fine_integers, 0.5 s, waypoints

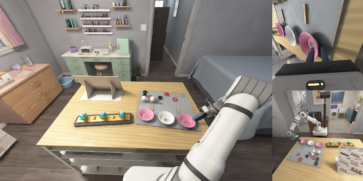R 473 -276 869, -5 61 -79, 6 -78 -62, 22. Base. Camera 10 153 1514, 78 2 -63, 3 -100 0
47341,-27572,86913,-24756,-1000,388,2158,0,0,0

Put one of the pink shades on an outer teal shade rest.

47260,-26553,85552,-24762,-997,373,2059,2,-1,1
